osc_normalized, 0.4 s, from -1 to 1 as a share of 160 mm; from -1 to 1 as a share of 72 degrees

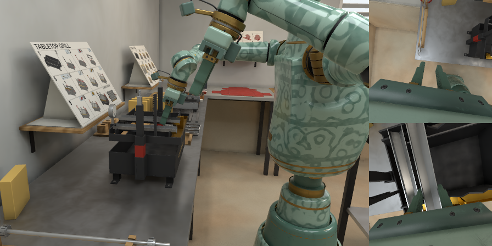R 532 24 207, 31 0 -95, 0 -100 0, 36. L 397 431 388, 39 2 -92, -10 -99 -7, 28. Base. Camera 365 1053 484, 9 -96 -27, -99 -10 3

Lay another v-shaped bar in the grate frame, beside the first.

[0.023, 0.002, -0.115, 0.000, 0.000, 0.000, 0.53, 0.000, 0.000, 0.000, 0.000, 0.000, 0.000, 0.48, 0.000, 0.000, 0.000]
